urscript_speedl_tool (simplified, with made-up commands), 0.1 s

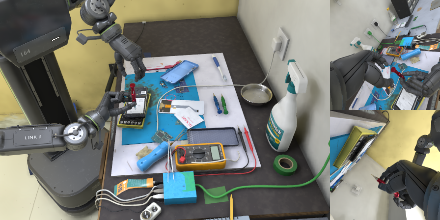R -132 593 661, 98 -6 21, -22 -11 97, 8, tips 13 28 104, 20 48 106, 5 49 105, -8 36 47, -18 35 43. L -125 501 673, 3 100 -5, -86 5 50, 36, tips 12 -15 104, 20 -64 105, 5 -64 105, -9 -34 55, -18 -33 50. Camera 707, -3 69 72, 100 5 0

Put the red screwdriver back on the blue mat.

right: speedl(in_tool([0.003, -0.012, -0.016, 0.47, 0.30, 0.48]), a=5)
right: rq_move(255)
right: set_thumb([0.000, 0.000, 0.000])
right: set_index([0.000, 0.000, 0.000])
right: set_middle([0.000, 0.000, 0.000])
right: set_ring([0.000, 0.000, 0.000])
right: set_little([0.000, 0.000, 0.000])
left: speedl(in_tool([-0.047, 0.002, 0.011, 0.17, -0.06, -0.32]), a=5)
left: rq_move(140)
left: set_thumb([0.000, 0.000, 0.000])
left: set_index([0.000, 0.000, 0.000])
left: set_middle([0.000, 0.000, 0.000])
left: set_ring([0.000, 0.000, 0.000])
left: set_little([0.000, 0.000, 0.000])
